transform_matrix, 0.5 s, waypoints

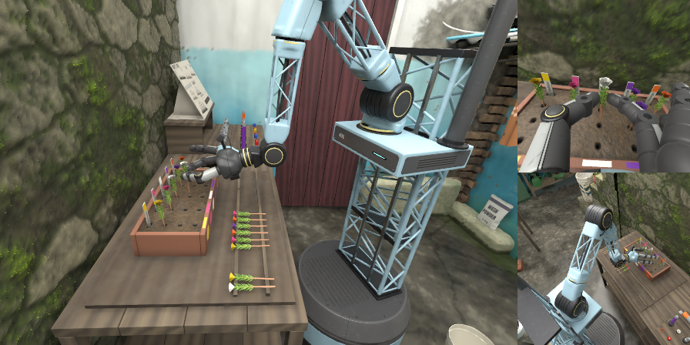R 765 -21 173, 92 -27 -29, -27 -96 7, 10, tips 0 -18 176, 30 116 164, 0 15 178, -30 115 165. Camera 812 753 553, -31 -84 -44, -94 33 4
matrix: 0.301 -0.267 0.916 0.765 -0.016 -0.961 -0.275 -0.021 0.954 0.068 -0.293 0.173; gripper: 0.010; thumb: 0.000 -0.018 0.176; index: 0.030 0.116 0.164; middle: 0.000 0.015 0.178; ring: -0.030 0.115 0.165

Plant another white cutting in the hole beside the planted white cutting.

matrix: 0.296 -0.267 0.917 0.763 -0.031 -0.962 -0.270 -0.022 0.955 0.052 -0.293 0.132; gripper: 0.000; thumb: 0.000 -0.017 0.175; middle: 0.000 0.012 0.177
